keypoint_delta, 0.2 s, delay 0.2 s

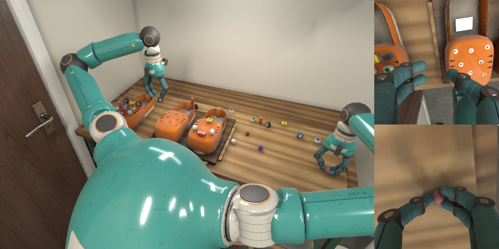R 481 646 546, 0 100 0, 81 0 -58, 11, tips 0 -14 145, 12 14 146, -12 14 146. L -139 495 826, 0 100 0, 82 0 -58, 30, tips 0 24 145, 12 -23 146, -12 -23 146. Base. Camera 678, -2 62 78, 100 3 0

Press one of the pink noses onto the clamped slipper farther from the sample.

R500500500509499493491499507t500504500i500497500m500496500 L500500500504500497497500502t500500501i500500499m500500499 B500500500
